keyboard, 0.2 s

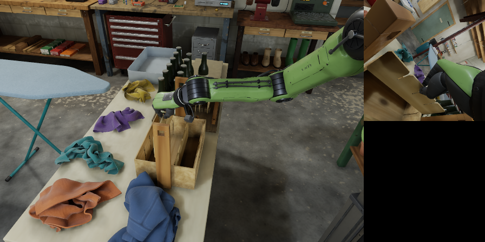R -63 546 732, -5 90 43, -96 -16 23, 0, tips 15 40 124, 16 53 126, 7 45 63, -10 43 56. Base. Camera 773, 0 61 79, 100 -1 0

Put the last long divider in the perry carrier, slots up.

> f13
